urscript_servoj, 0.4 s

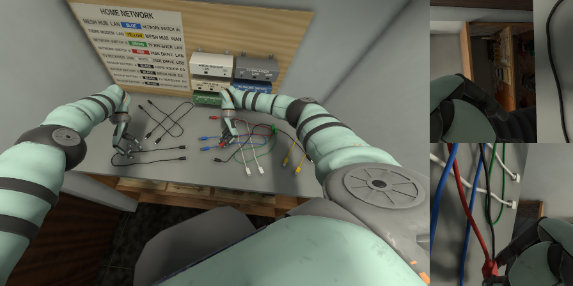R joints 62 48 -68 66 -111 133 -53, 423 -217 36, -21 62 -75, -95 -32 0, 3, tips 11 27 105, 14 48 106, 5 37 56. L joints 91 11 -131 21 -99 161 -118, 480 128 82, -51 -42 -75, 64 -77 0, 16, tips 12 -19 105, 13 -59 105, 6 -36 63. Torso joints 256. Base. Head -22 50. Camera 123 -30 569, 50 -24 -83, -38 -92 4
servoj([1.0801, 0.8387, -1.1940, 1.1577, -1.9323, 2.3227, -0.9259]) # right
rq_move(245) # right
set_thumb([0.011, 0.027, 0.105]) # right
set_index([0.014, 0.048, 0.106]) # right
set_middle([0.005, 0.037, 0.056]) # right
servoj([1.5835, 0.1992, -2.2886, 0.3674, -1.7338, 2.8127, -2.0565]) # left
rq_move(204) # left
set_thumb([0.012, -0.019, 0.105]) # left
set_index([0.013, -0.059, 0.105]) # left
set_middle([0.006, -0.036, 0.063]) # left
set_torso([0.256])
set_base([0.000, 0.000, 0.0000])
set_head([-0.3909, 0.8802])

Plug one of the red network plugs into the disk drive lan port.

servoj([0.8957, 0.9657, -0.8854, 1.3021, -1.7853, 2.1520, -0.4929]) # right
rq_move(255) # right
set_thumb([0.014, 0.042, 0.100]) # right
set_index([0.016, 0.033, 0.101]) # right
set_middle([0.005, 0.038, 0.053]) # right
servoj([1.5826, 0.1989, -2.2886, 0.3666, -1.7338, 2.8122, -2.0565]) # left
rq_move(203) # left
set_middle([0.005, -0.036, 0.063]) # left
set_base([0.000, 0.000, 0.0004])
set_head([-0.3890, 0.8802])
